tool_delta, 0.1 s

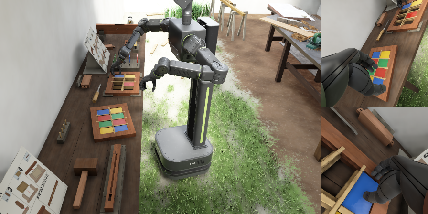R -331 1034 2017, 11 99 1, -99 11 -3, 38, tips 13 14 104, 18 65 105, 3 65 105, -10 65 102, -24 67 92. L -50 808 1397, 0 100 0, 87 0 -49, 39, tips 13 -14 105, 17 -65 106, 3 -65 105, -11 -66 102, -23 -68 92. Base. Camera 1076, 1 55 83, 100 -2 0

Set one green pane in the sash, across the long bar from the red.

R500502500500500500502t500499500i500501500m500501500r500501500l500501500 L500500500500500500501t500500500m500500500r500500500l500500500
